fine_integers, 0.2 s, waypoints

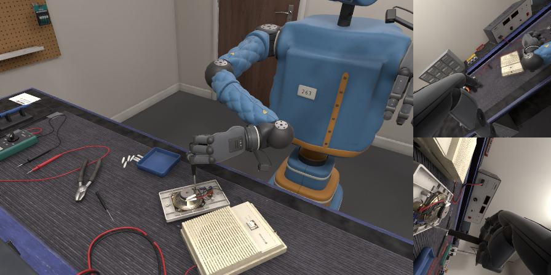R 656 -187 138, 12 -96 -25, 97 5 25, 0, tips 17 34 108, 25 55 109, 6 45 64, -14 43 56. L 439 202 280, 0 0 -100, -100 0 0, 96, tips 17 13 122, 29 -106 123, 6 -107 125, -18 -107 121. Camera 1105 159 548, -69 -46 -55, -55 83 0
65604,-18681,13835,14380,12455,-8281,0,1670,3413,10788,2467,5516,10903,560,4474,6367,-1359,4323,5643,43857,20235,27995,22211,-22189,-33,9600,1693,1263,12196,2906,-10598,12349,560,-10691,12459,-1799,-10701,12100

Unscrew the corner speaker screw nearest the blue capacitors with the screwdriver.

65645,-18590,13615,13618,12966,-7643,0,2070,4782,10173,2366,4202,9987,560,4472,6378,-1349,4327,5636,43861,20209,28009,22222,-22200,-33,9600,1693,1263,12197,2906,-10598,12349,560,-10691,12459,-1799,-10701,12100
